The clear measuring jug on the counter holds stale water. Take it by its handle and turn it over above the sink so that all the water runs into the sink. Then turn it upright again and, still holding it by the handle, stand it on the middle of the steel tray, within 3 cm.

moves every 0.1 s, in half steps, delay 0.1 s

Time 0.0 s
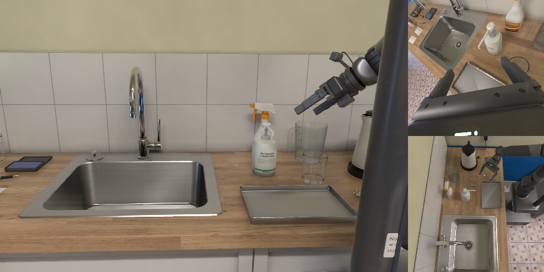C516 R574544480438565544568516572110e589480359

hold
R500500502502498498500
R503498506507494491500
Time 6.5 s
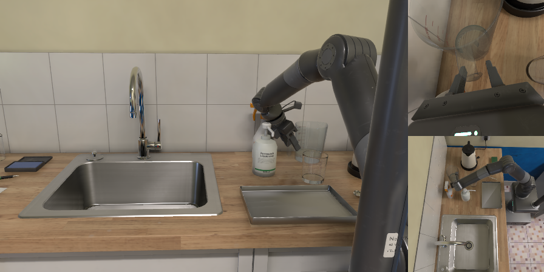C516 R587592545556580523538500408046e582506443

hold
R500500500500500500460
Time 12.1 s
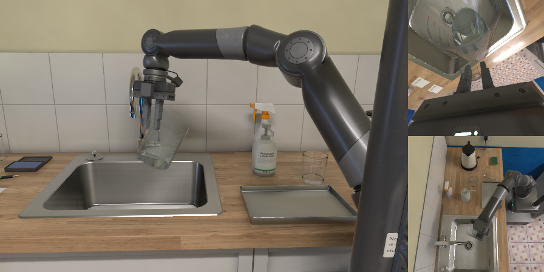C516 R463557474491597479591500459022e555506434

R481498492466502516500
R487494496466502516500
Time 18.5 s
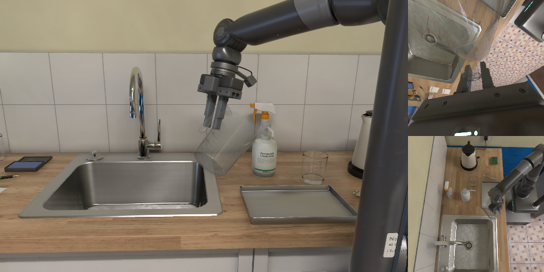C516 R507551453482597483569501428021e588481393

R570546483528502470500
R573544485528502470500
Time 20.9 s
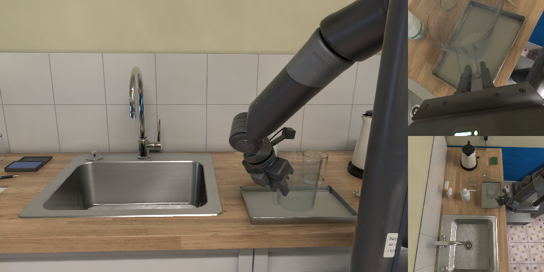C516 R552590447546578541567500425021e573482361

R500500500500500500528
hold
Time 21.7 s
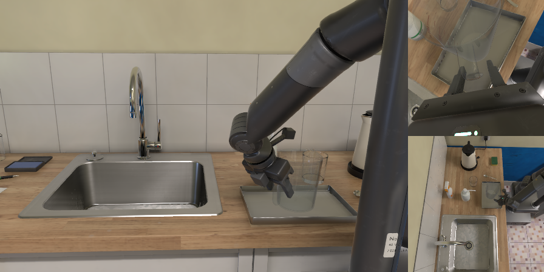C516 R552591447546578541567500425049e573482361

R500498498
R495492495
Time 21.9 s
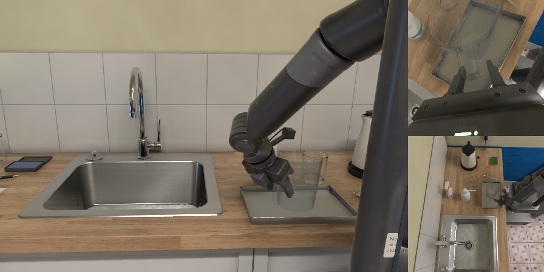C516 R552590447546578541567500425049e573482360

R489482489500500500508
R480464482
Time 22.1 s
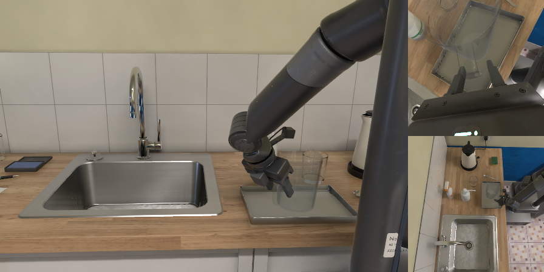C516 R551590446546578541567500425049e573482360

R471444475500500500517e514506454
R466428470e527504460
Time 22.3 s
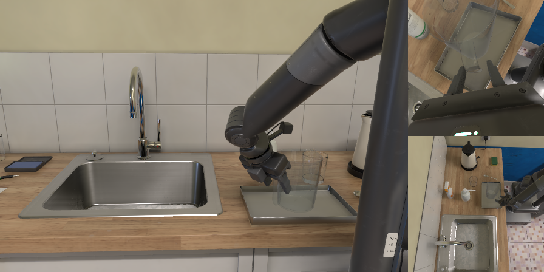C516 R548585444546578541567500425049e573482356

R466420470500500500523e532502466
R470424473e529502474
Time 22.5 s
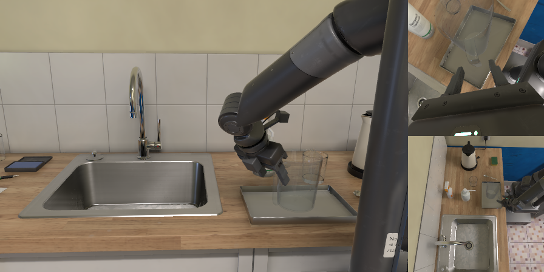C516 R544575440546578541567500426067e577483349

R477434479500502500508e527500489
R486454486e518500496
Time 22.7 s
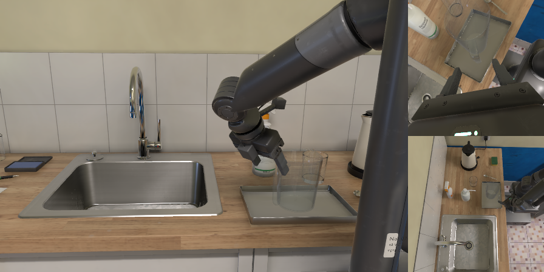C516 R541568437546579541567500425075e580483347

R491472493
hold
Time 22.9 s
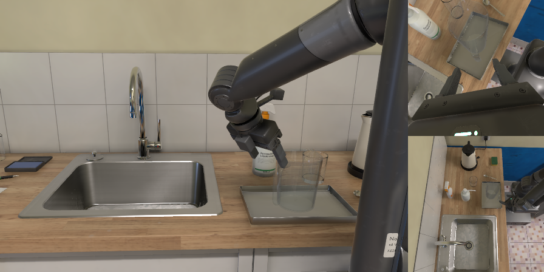C516 R540565437546579541566500425075e581483347

R500496500
hold
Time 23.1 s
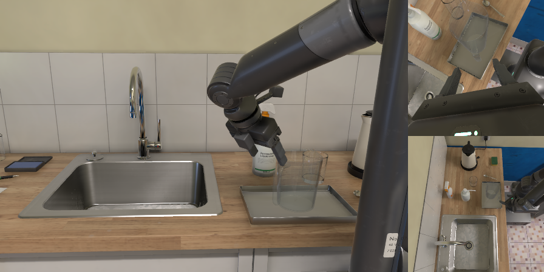C516 R540564436546579541566500425075e581483347

hold
hold
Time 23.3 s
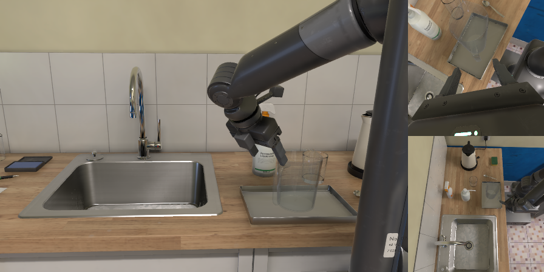C516 R540564436546579541566500425075e581483347

hold
hold
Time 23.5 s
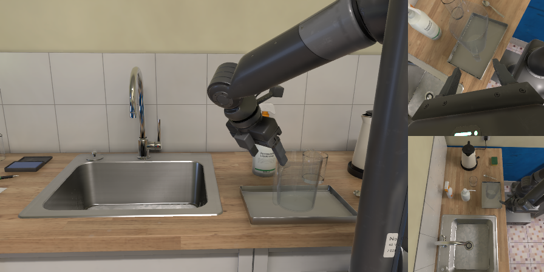C516 R540564436546579541566500425075e581483347

hold
hold
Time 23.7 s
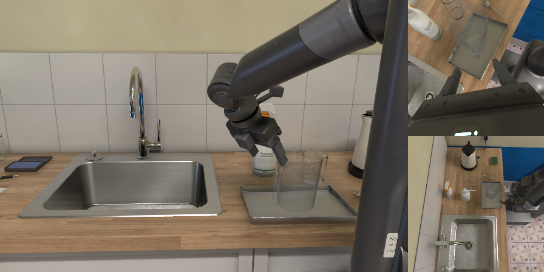C516 R540564436546579541566500425075e581483347

hold
hold
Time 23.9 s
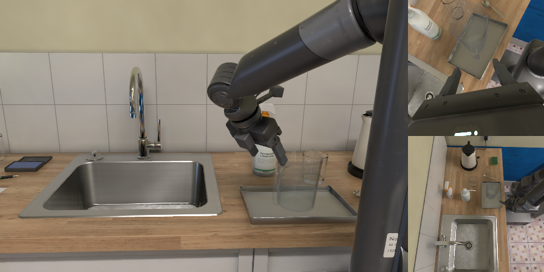C516 R540564436546579541566500425075e581483347

hold
hold
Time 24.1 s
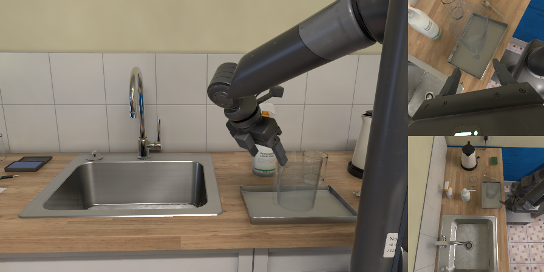C516 R540564436546579541566500425075e581483347

hold
hold
